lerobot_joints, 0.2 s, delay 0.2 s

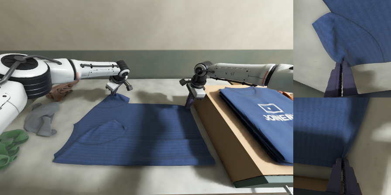R joints 97 34 -115 71 -77 73 -57, 568 -261 824, 0 0 -100, 100 0 0, 5. L joints 97 12 -120 57 80 -75 -68, 667 228 854, 31 42 -85, -87 49 -7, 4. Torso joints 317. Base. Head 0 43. Camera 153 0 1291, 73 0 -68, 0 -100 0
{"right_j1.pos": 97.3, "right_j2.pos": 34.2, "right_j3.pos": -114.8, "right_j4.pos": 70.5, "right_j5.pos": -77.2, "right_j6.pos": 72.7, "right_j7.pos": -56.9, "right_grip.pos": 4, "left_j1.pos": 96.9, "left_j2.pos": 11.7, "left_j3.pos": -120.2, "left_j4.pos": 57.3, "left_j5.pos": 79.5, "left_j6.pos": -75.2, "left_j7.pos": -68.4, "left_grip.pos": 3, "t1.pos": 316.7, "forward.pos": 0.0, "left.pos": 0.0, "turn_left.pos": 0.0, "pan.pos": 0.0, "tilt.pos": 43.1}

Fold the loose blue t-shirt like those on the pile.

{"right_j1.pos": 99.2, "right_j2.pos": 35.8, "right_j3.pos": -114.8, "right_j4.pos": 74.0, "right_j5.pos": -77.2, "right_j6.pos": 73.7, "right_j7.pos": -55.3, "right_grip.pos": 1, "left_j1.pos": 104.1, "left_j2.pos": 19.4, "left_j3.pos": -118.7, "left_j4.pos": 70.0, "left_j5.pos": 84.9, "left_j6.pos": -76.9, "left_j7.pos": -60.4, "left_grip.pos": 2, "t1.pos": 316.5, "forward.pos": -0.1, "left.pos": 0.0, "turn_left.pos": 0.0, "pan.pos": -0.2, "tilt.pos": 43.1}
